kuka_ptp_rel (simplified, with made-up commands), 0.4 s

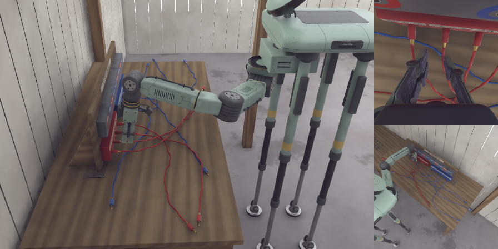R joints -63 99 81 78 -94 -92 -21, 809 236 88, 17 2 -99, 9 -100 0, 30. Torso joints 576. Base. Camera 645 1427 938, -5 -83 -56, -100 5 1

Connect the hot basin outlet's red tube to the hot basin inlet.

PTP_REL {A1 -7.71, A2 0.35, A3 0.31, A4 1.94, A5 1.00, A6 -2.17, A7 -17.34}
